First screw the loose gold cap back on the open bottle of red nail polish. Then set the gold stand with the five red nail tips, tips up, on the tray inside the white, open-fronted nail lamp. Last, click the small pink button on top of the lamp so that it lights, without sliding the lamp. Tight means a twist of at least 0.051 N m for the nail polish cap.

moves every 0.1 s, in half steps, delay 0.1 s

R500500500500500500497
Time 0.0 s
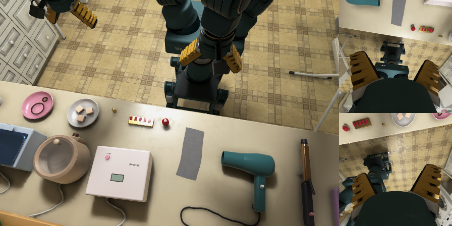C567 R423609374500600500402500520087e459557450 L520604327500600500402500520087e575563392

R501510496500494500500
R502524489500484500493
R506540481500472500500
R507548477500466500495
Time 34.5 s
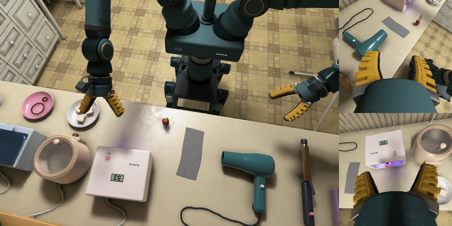C567 R439646315492569429401500512081e458567419 L583648318428564475468500595060e663616402

hold
hold
hold
hold
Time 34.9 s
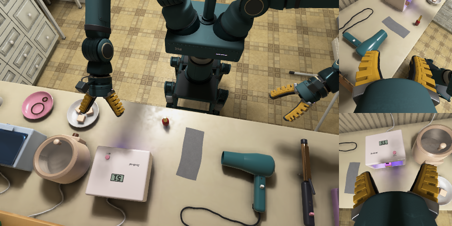C567 R439646315492569429401500512081e458567419 L583648318428564475468500595060e663616402

hold
hold
hold
hold
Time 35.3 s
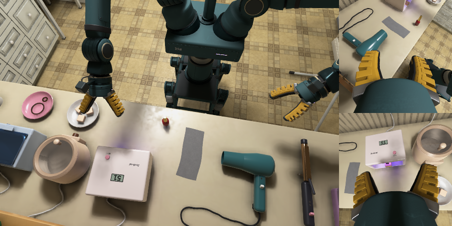C567 R439646315492569429401500512081e458567419 L583648318428564475468500595060e663616402

done
